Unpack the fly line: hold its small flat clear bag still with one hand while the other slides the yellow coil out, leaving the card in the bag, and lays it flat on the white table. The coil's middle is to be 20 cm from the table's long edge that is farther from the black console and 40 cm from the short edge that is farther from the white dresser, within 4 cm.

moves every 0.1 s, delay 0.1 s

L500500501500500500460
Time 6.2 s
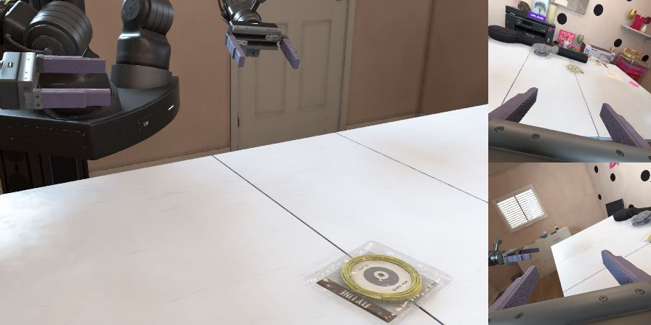C521 R446547462596507528527520406110e335520509 L514554530524529407404491472110e461467630

R504500498498500500500e502497494 L501500496500500500460
R511500494494499499500e505492485 L502501488501500500460
R523502485488498499500e507496471 L504503475502499500500
R535503475482497498500 L507505461503498500500
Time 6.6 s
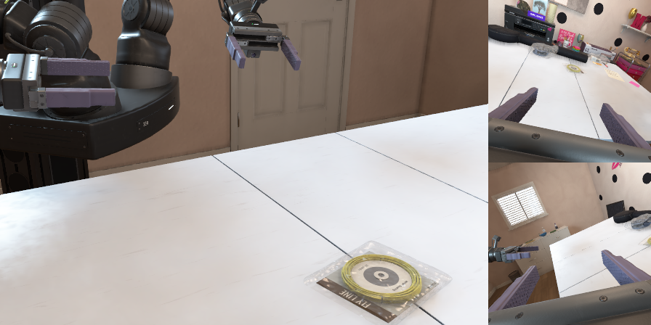C521 R449548459595508529528513405110e336518506 L514555526524530408404491472106e462467628

R545504467477497498500 L509507449504497501460
R551506464473497497500 L510509442505497501460
R554507462471497497500e528516443 L510510441505497500460
R554508462471497497500 L510511441505497500460
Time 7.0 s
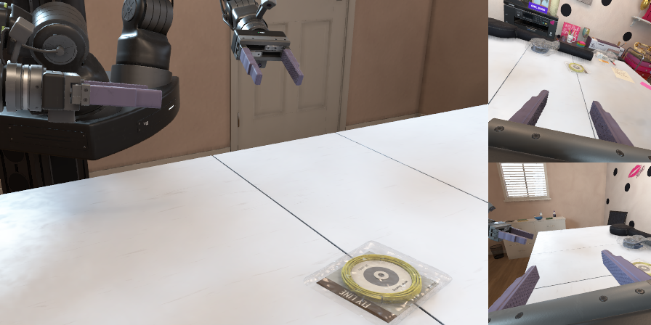C521 R469550445594516530533478408110e342522483 L518558503527536411405492468070e470469614

R553509462471497497500 L509511441505497500460
R553510462471497497500 L509512441505497500460
R553511461471497497500 L510514442505497500460e497519446
R553512461472497497500 L510515442505497500462e488522442
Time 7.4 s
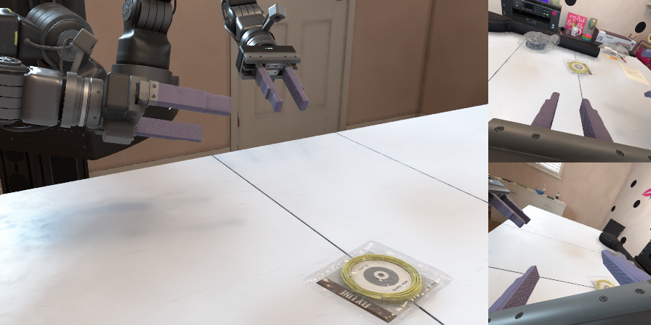C521 R493555427593524528537440429110e359528461 L522564476530543415407494464034e474474592

R553513461472497497500 L509515441505497500500e483526440
R552514461471498497500 L509515442505497500500e483532444
R552515462471498497500 L510516443505497500500e491540451
R551515462472497498500 L510517443505497500500e505548461
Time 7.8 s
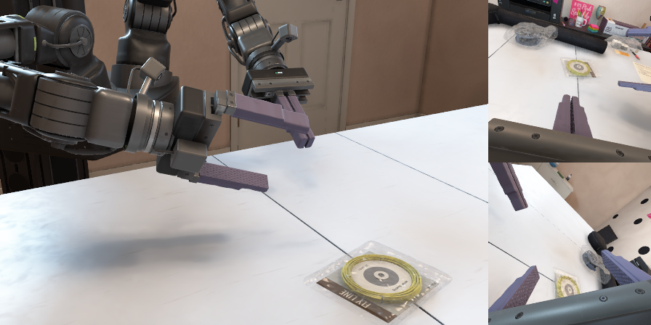C521 R516561409593530522536414463110e382534447 L526572450533551420408497461000e469486567

R547515465474497498500 L509516448504497500500e514552470
R541514470478498498500 L509514457503497499500e515554476
R529511479484499498500 L505511469502498500500e510547482
R517507487489500499500 L505505481
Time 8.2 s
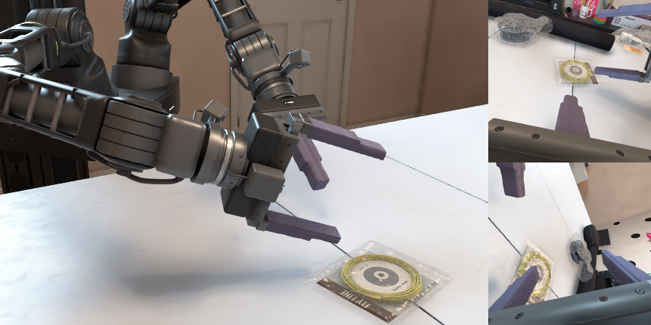C521 R536567395593534516534406497110e407540442 L529579428535556425410499457000e474508553

R508503493494501500500 L503501491500499499500
hold
hold
hold
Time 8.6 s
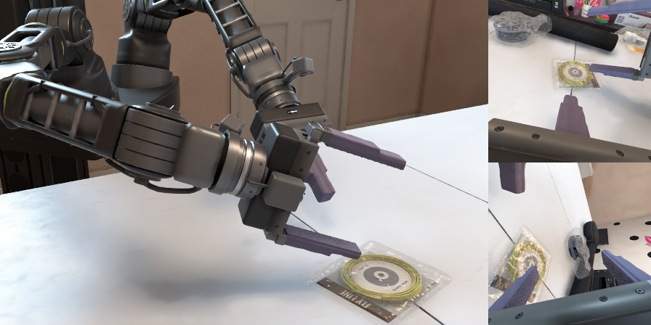C521 R539569392593534513534406504110e414542442 L530581424536556426410500456000e475518550

hold
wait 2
R498497502 L499498503
hold
hold
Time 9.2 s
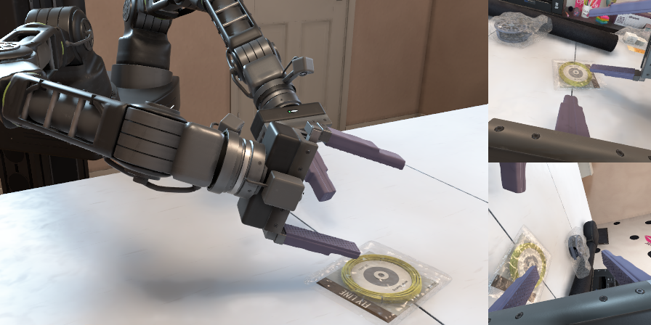C521 R539568392593535512534406504110e414542442 L530580424537556426410500456000e475517550

hold
R506504503499500500500
R512510504
R513516504
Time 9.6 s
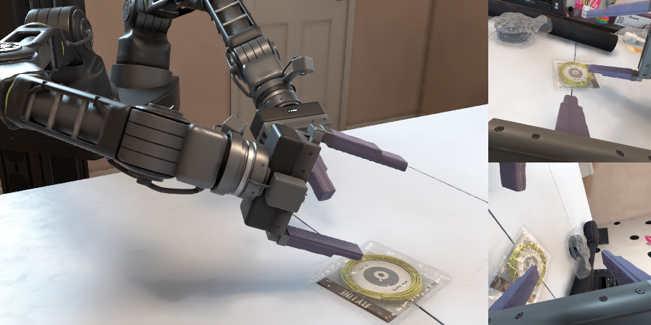C521 R541570392593535512534406505110e415542442 L530580424537556426410500456000e475517550

R510518503500500501500
R506514503
R501508502
R499503501499500500500
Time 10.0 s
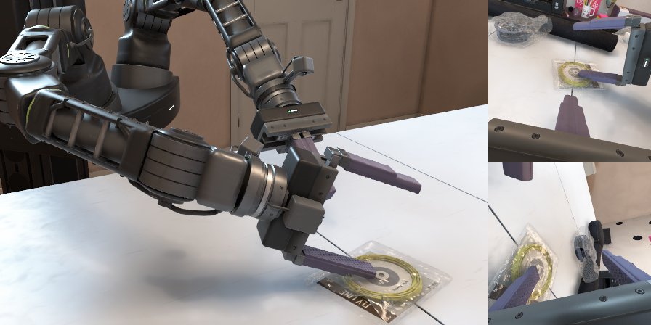C521 R545577393593535513535406505109e420546443 L530580424536556426410500456000e475517550

hold
L499499501
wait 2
R499501501
R498499502
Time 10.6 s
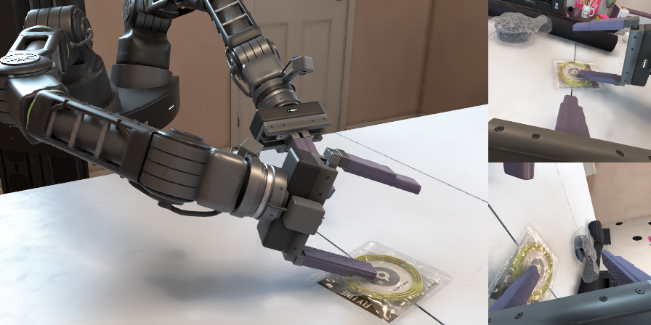C521 R545577393593535512535406505109e420546443 L530580424537556426410500456000e475517550

R493499507
R487499513
R480499520
R476499525
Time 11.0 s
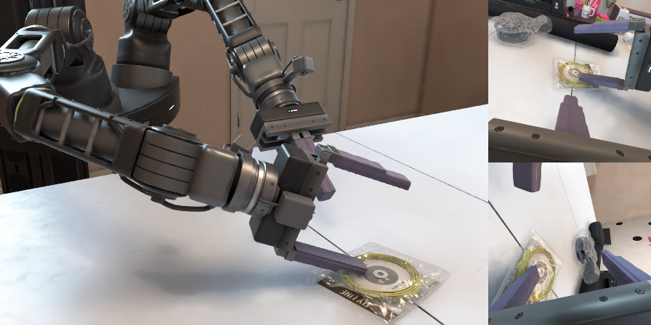C521 R542577396593535512535406506110e415546442 L530580424536556426410500456000e475517550

R479500522
R486499516
R490492509501498500500 L501500500499500500500
R489484501501497499500 L502501499498500499500
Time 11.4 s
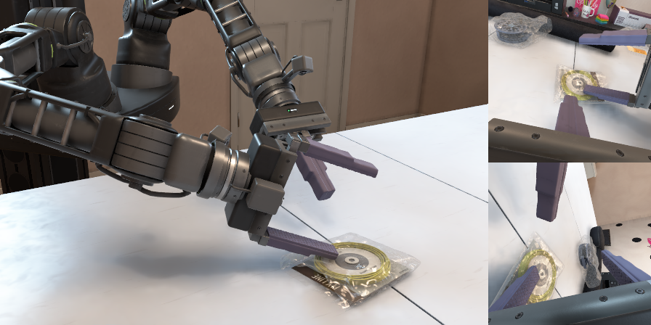C521 R535576404593535512535406506110e401544442 L530580424536556425410500456000e475517550

R477479493501496497500 L503502497497500498500
R463479485501495496500 L503503495496500498500
R454488481501494495500e485505503 L504504494496499498500
R455498483501493495500e490505503 L505503494496499498500
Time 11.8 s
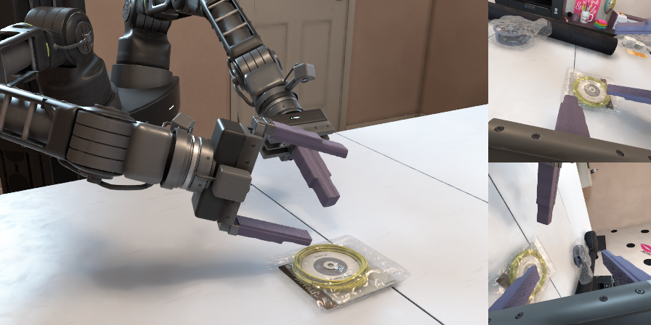C521 R523568400593531518530405506110e396543443 L531582422538552423410500456000e474520549

R467507488501495496500e497504501 L503503496497500498500
R483510495500497498500e503504499 L502501498497500499500
R493506499500498499500e505501499
Re503500500
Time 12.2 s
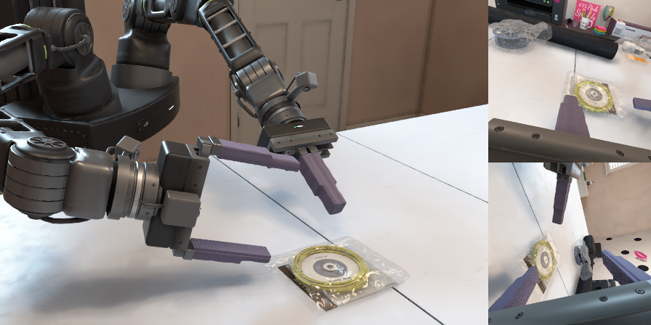C521 R511572395593526524525404507110e393545443 L533583419539547421411500455000e473525547

R499499502 L499499502
hold
hold
hold
R500499501
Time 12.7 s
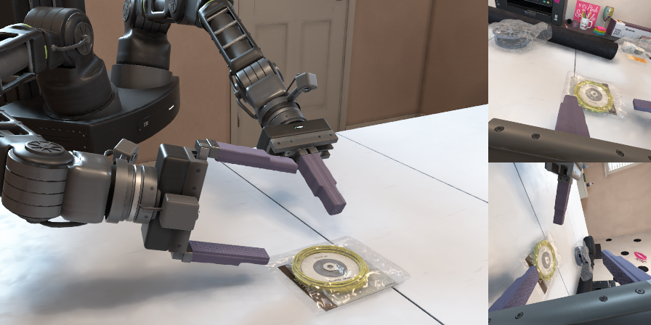C521 R511572395593526525525403507110e394544443 L533583419539547421410500455000e473525547

hold
hold
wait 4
L500500495498500499500
L502503489496500498500
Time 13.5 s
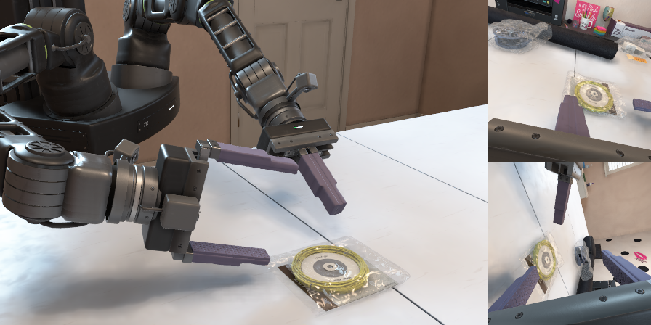C521 R511572395593526525525403507110e394545443 L533583419539547421411500455000e473525547

L501508486494501497500
L500512487493501496500
L502514494494500496500e490556500
L504513501495500497500e493536502
